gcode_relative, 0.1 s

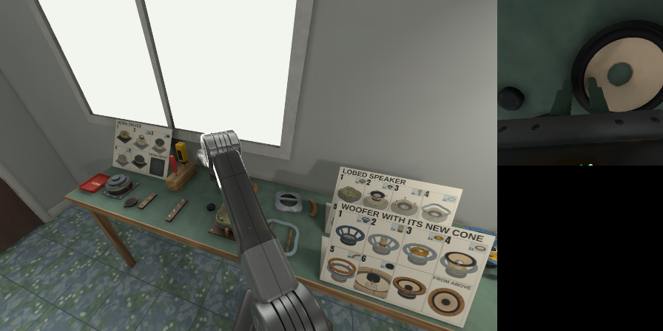R 609 434 37, 0 0 -100, 97 -25 0, 21. Base. Camera -85 32 758, 76 27 -59, 34 -94 0

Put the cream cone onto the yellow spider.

G4 P0
